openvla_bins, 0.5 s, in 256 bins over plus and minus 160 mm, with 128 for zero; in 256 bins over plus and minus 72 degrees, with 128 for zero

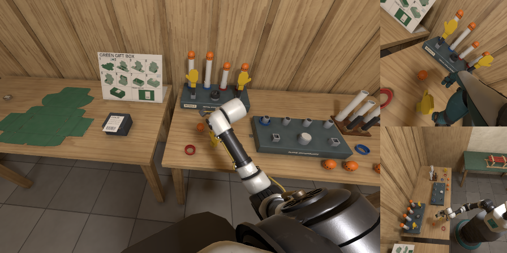R 134 -5 770, 0 65 76, 0 -76 65, 71, tips 15 4 124, 24 90 126, 6 89 125, -10 40 66, -22 39 60. Base. Head -25 48. Camera 721, 0 -66 -75

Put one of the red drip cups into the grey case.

63 165 139 127 105 101 188 128 128 128 128 128 128 128 128 128 128 128 128 128 128 128 128 128 128 128 128
